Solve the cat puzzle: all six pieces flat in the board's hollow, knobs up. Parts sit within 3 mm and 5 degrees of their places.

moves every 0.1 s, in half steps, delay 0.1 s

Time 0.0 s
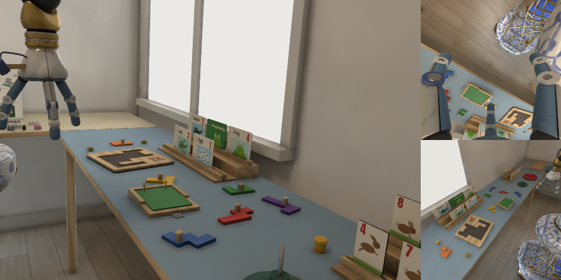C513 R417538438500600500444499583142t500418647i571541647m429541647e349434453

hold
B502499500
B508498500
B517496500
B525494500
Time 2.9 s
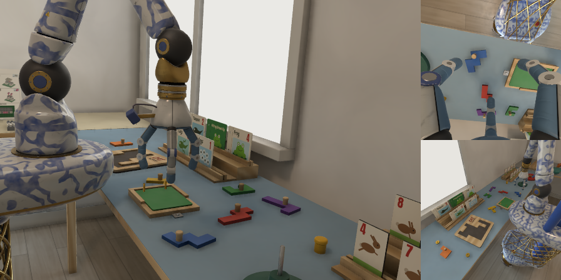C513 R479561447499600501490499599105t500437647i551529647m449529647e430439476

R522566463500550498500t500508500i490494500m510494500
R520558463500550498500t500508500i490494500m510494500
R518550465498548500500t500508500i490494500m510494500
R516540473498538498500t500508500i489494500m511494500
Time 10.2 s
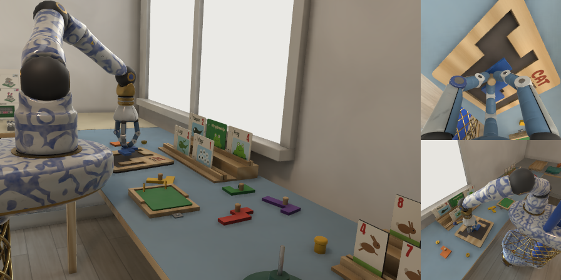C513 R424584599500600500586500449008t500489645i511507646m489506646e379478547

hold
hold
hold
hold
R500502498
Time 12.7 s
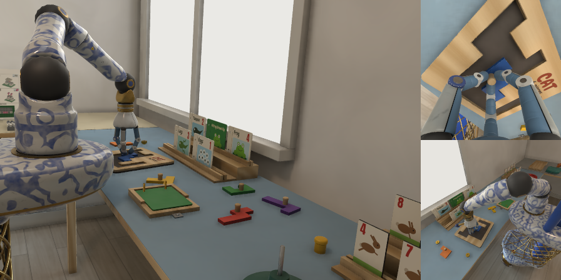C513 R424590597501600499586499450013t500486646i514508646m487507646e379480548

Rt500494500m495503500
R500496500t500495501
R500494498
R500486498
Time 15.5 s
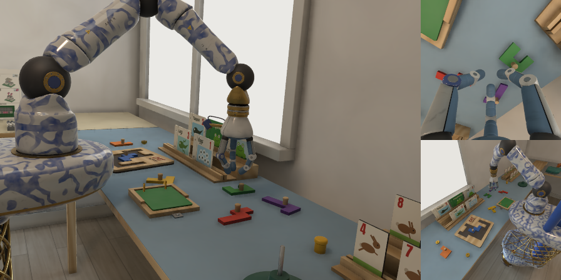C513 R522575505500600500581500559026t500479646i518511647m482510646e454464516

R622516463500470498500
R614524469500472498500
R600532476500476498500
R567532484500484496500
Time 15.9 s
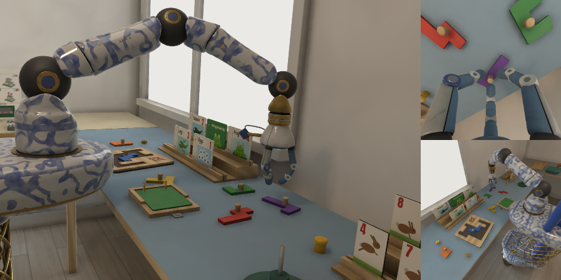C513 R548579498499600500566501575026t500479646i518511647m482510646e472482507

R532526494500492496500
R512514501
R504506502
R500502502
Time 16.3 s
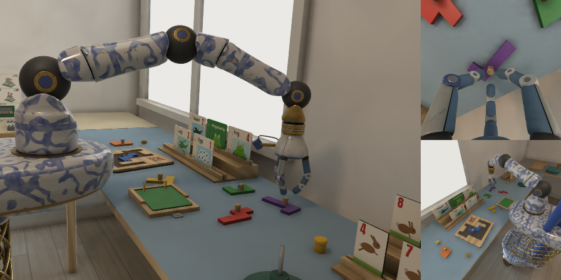C513 R555584496500600500562500579026t500479646i518511647m482510646e479493502

hold
hold
hold
R498510500
R498522500
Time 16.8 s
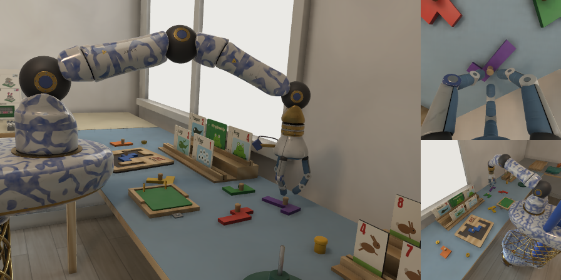C513 R555584496500600500562500579026t500479646i518511647m482510646e479493502

R498528500
R498528500
R500518500
R500508500
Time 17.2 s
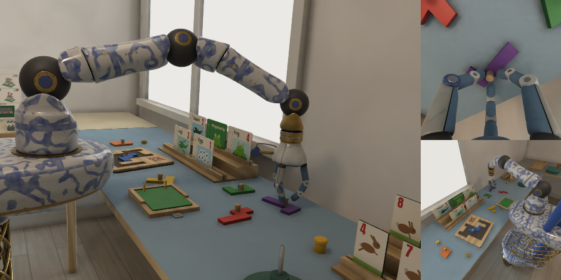C513 R554590496500600500562500579026t500479646i518511647m482510646e479495502

hold
hold
hold
Rt500505500i496498500m503498500
hold
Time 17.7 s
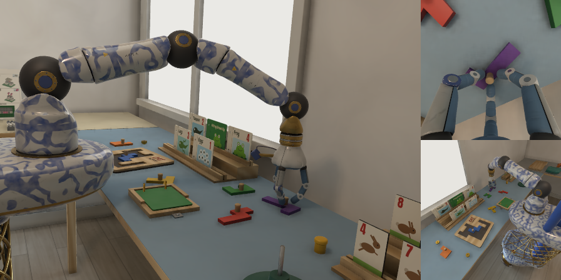C513 R554591496500600500562500579025t500479646i518511647m482510646e480496502

Rt500505500i496497500m503498500
Rt500505500i496497500m504498500
Rt500505500i496497500
Rt500505500i495498500m504498500
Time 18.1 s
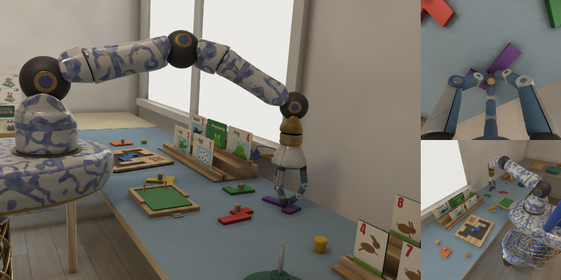C513 R554591496500600500562500579014t500486647i514507647m486508646e480496502

Rt500502499i496498498m503498499
Rt500506496i490495494m509495495
Rt500510494i485491490m515491491
Rt500511494i485491490m516491490
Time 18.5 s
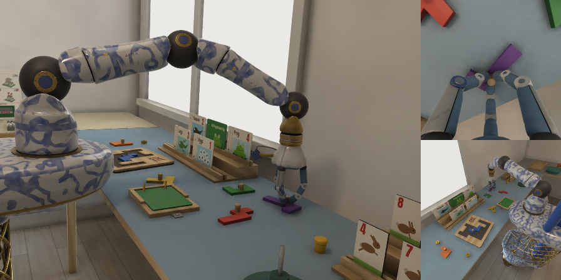C513 R554591496500600500562500579009t500489646i511506646m487507646e480496502

R500492500i486492491
R500482500m515493491
R488468503500504500500i486493492
R471452508500510500500
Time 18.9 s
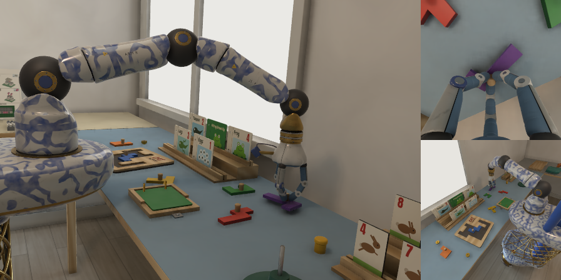C513 R554588496500600500562500578008t500489645i511506645m488506646e479495502

R445444515500518500500
R412444523500528500500e435410548
R392452532500536500500
R384466535500540500500
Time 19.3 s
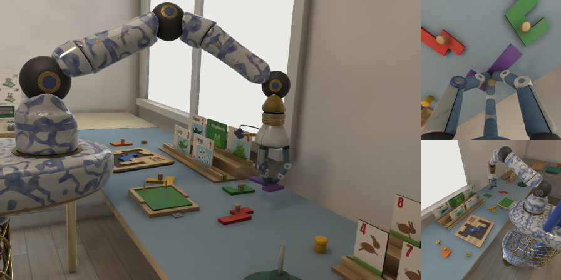C513 R539577500501600500574499567008t500489645i511506645m488506646e469479509

R382482537500540502500
R383492541500540502500
R385498545500542502500
R387500547500542502500e420464533
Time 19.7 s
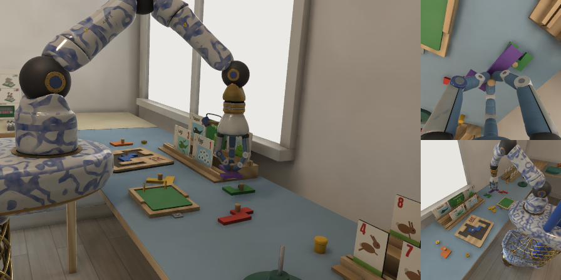C513 R513573508502600500591499541008t500489645i511506645m488506646e451462517

R391500552502540502500e420470531
R393500556502540502500
R394500558500540502500
R398500562500540502500
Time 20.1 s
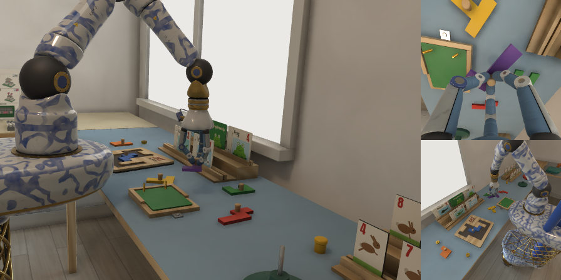C513 R489573519501600500599499511008t500489645i511506645m488506645e432454523

R400500568500540502500
R402500572502540502500
R405500575502540502500e415500519
R409500577502540502500
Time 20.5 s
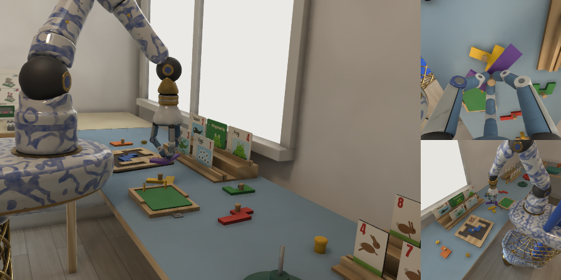C513 R466573534501600500598499480008t500489645i511506645m488506645e414451526

R409502583500540500500
R411506585500540500500
R413516585502540502500
R415530585502538502500
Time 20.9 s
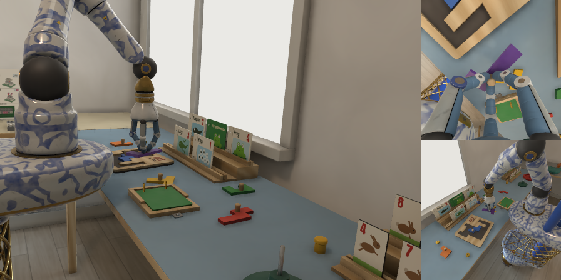C513 R446575552500600499588499452008t500489645i511506645m488506645e395454530

R428538574502532500500e442542533
R449540553502524500500i486494492m516493491e460540530
R470536532502516502500e483530523
R489528513
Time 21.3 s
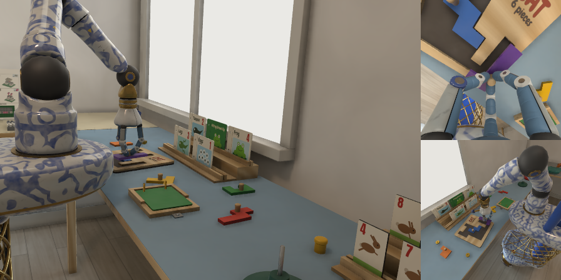C513 R432583565500600499575499434008t500489645i511506645m488506646e382462536

R500518502
R502508500
R500504500502500500500
hold
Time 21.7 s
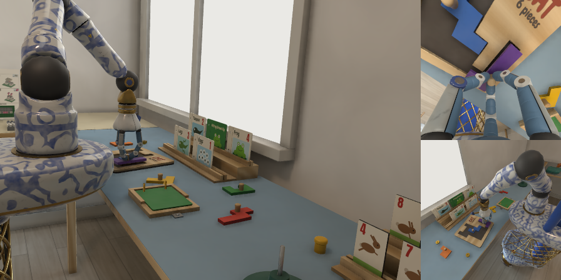C513 R431586566499600499574500433008t500489645i511506645m488506646e382465539

hold
hold
R500502500
R502506502502500502500
R502508504
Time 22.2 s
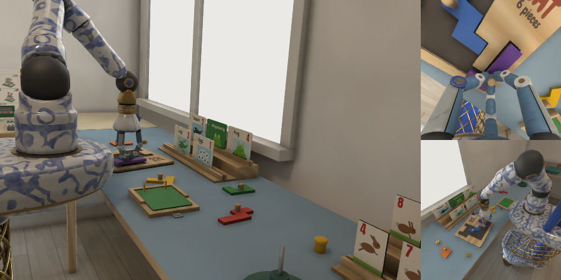C513 R431587566499600500574501432008t500489645i511506645m488506646e383465539

R502508502
R500508500
R500508500
R500510500
